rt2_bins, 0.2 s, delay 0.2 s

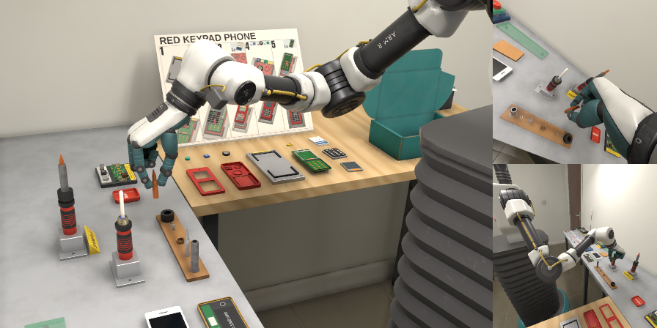R 460 -426 140, 0 0 -100, 98 -22 0, 1, tips 15 35 124, 16 57 126, 6 44 72, -10 41 64, -22 39 57. Base. Camera 830 370 583, -53 -74 -42, -82 57 3

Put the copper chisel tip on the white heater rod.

0 149 139 145 128 128 128 255 128 128 128 128 128 128 128 128 128 128 128 128 128 128 128 128 128 128
